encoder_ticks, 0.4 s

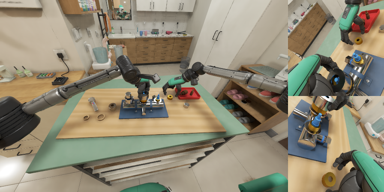R joints 95 59 -103 76 124 -52 -56, 570 -297 918, 1 0 -100, 51 86 0, 55, tips 15 12 124, 24 82 125, 6 82 125, -10 41 66, -21 39 59. L joints 82 18 -75 94 55 -72 39, 512 -96 995, 0 -1 -100, -81 59 -1, 49, tips 15 -16 124, 24 -80 125, 6 -79 125, -10 -43 55, -22 -42 51. Torso joints 272. Base. Head -11 36. Camera 127 -17 1333, 73 -16 -67, -19 -98 2
3132,2722,875,2917,3455,1459,1408,55,15,12,124,24,82,125,6,82,125,-10,41,66,-21,39,59,2977,2247,1194,3122,2670,1234,2494,49,15,-16,124,24,-80,125,6,-79,125,-10,-43,55,-22,-42,51,272,0,0,2048,1920,2462

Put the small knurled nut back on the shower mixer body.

3132,2722,875,2917,3455,1459,1408,55,15,12,124,25,82,125,6,82,125,-10,41,66,-22,39,60,2966,2248,1188,3121,2660,1243,2496,34,16,-33,121,23,-70,124,6,-71,123,-10,-43,56,-21,-41,51,272,0,0,2048,1920,2462
